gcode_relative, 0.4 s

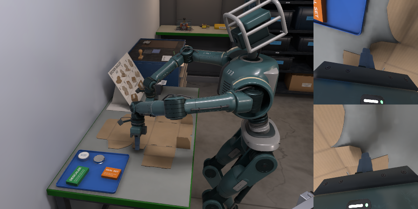R 540 -186 37, 0 -23 -97, -1 -97 23, 0. L 541 198 37, 0 23 -97, 0 -97 -23, 0. Base. Camera 251 1232 863, 16 -86 -48, -98 -17 -1

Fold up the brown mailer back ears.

T1 G91 G1 X0.1 Y28.4 Z29.5 A2.3 B0.2 C-0.1 S0.0
T2 G91 G1 X0.6 Y-29.0 Z29.5 A-2.1 B-0.3 C0.1 S0.3
